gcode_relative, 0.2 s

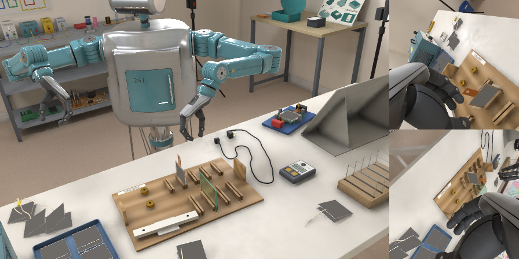R 499 -277 272, 69 -20 -69, -11 92 -37, 40, tips 15 20 124, 24 75 125, 6 75 125. L 497 191 184, 23 12 -97, -45 89 0, 22, tips 15 -28 124, 24 -65 125, 6 -65 125. Base. Camera 1500 228 785, -87 -3 -50, 0 100 -6

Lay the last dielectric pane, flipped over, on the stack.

T2 G91 G1 X0.0 Y0.0 Z0.0 A0.0 B0.0 C0.0 S21.6
M100 (base) 3.5 -6.4 -0.4
